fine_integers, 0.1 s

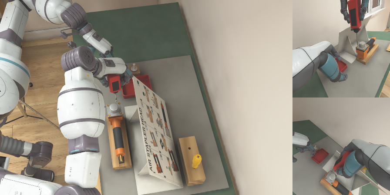R 577 153 329, -1 2 -100, 91 41 0, 35, tips 21 29 153, 29 85 154, 5 85 154. L 507 312 190, 7 -33 -94, -95 27 -16, 37, tips 22 -19 153, 22 -97 154, 8 -54 93. Base. Camera 713 -569 1465, -1 50 -87, 100 4 2
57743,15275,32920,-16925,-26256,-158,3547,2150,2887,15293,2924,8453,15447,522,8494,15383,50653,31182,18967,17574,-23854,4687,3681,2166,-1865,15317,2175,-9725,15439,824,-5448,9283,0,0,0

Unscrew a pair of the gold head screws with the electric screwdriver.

55381,14835,32920,-16928,-26273,-151,2086,2479,6531,14015,2902,5922,14626,592,7285,14940,50585,31205,18993,17577,-23856,4692,3707,2168,-1835,15319,2113,-9718,15444,870,-5451,9287,-9,-1,0
